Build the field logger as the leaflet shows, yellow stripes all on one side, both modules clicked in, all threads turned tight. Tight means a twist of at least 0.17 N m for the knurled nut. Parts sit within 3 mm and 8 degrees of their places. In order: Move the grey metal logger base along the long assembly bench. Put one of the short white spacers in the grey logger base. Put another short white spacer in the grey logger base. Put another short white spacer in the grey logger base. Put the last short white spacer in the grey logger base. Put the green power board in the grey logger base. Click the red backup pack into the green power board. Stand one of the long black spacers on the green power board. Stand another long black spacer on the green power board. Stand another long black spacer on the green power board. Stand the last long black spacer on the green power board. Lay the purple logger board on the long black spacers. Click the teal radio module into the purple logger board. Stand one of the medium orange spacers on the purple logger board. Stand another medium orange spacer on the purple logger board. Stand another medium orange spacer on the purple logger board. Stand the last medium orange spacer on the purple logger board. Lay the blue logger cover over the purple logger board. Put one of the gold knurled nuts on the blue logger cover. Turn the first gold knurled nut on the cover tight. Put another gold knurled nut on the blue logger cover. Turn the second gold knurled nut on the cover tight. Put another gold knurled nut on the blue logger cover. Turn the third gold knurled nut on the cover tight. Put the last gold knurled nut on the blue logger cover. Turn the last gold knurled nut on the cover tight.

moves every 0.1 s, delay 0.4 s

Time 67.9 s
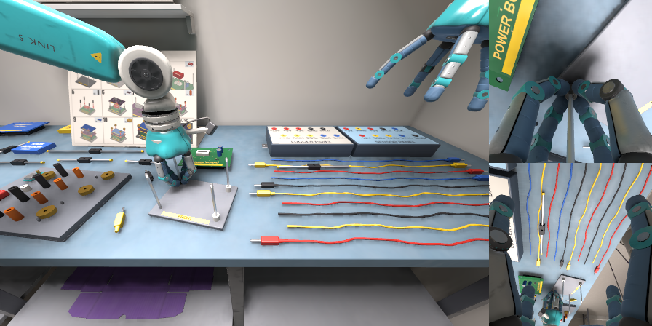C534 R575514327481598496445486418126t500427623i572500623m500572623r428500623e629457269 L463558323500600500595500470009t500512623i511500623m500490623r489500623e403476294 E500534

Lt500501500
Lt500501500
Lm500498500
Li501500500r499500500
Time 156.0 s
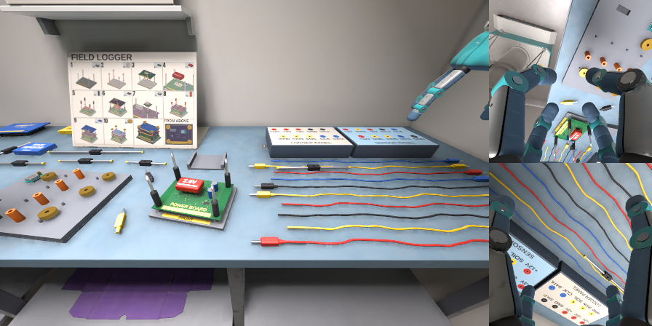C534 R599524328500600500400500498126t500427623i572500623m500572623r428500623e632457264 L391516286511599503413508548051t500533623i531500623m500468623r469500624e355445224 E500534

Lm500495500
Li502500500
hold
hold
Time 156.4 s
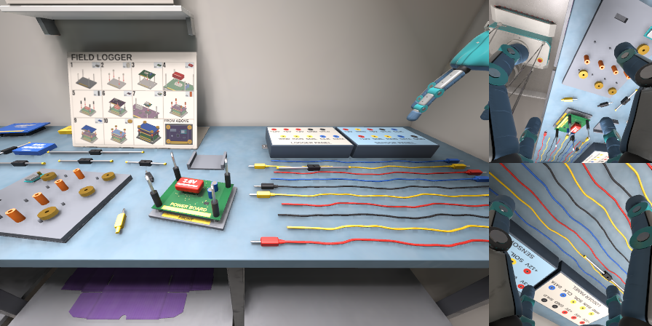C534 R599524328500600500400500498126t500427623i572500623m500572623r428500623e632457264 L386515285517598505413513548111t500563623i561500623m500438623r438500623e356444215 E500534

Ri503500499r497500499
Ri510500495r490500495
Ri517500491r483500491
Ri514500492r486500492
Ri511500493r489500493
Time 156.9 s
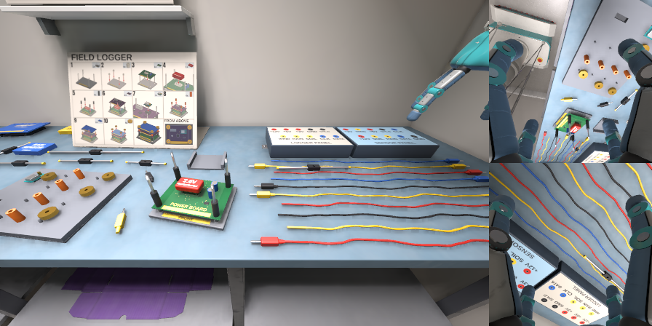C534 R599524328500600500400500498126t500427623i572500623m500572623r428500623e632457264 L386515285518598505413513548117t500565623i565500623m500435623r435500623e355444215 E500534

Ri508500494r492500494
Ri508500494r492500494
Ri506500495r494500495
hold
